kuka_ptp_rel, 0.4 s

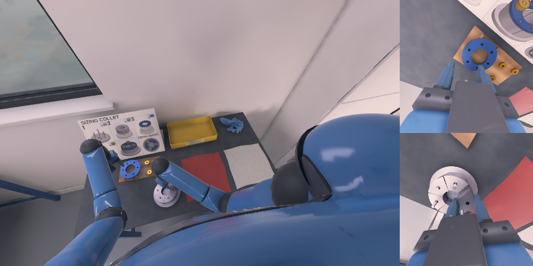R joints -40 6 99 1 -105 5, 378 33 88, -1 1 -100, 57 -82 -1, 37. L joints 8 22 82 0 -103 6, 563 280 117, 1 0 -100, 24 -97 0, 54. Torso joints 810. Base. Camera 98 -28 876, 54 -22 -81, -38 -92 0

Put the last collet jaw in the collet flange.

R: PTP_REL {A1 0.11, A2 -0.19, A3 -1.35, A4 0.00, A5 1.54, A6 -0.12}
R: GRIP(26.8)
L: PTP_REL {A1 0.00, A2 0.02, A3 -0.05, A4 0.00, A5 0.02, A6 0.00}
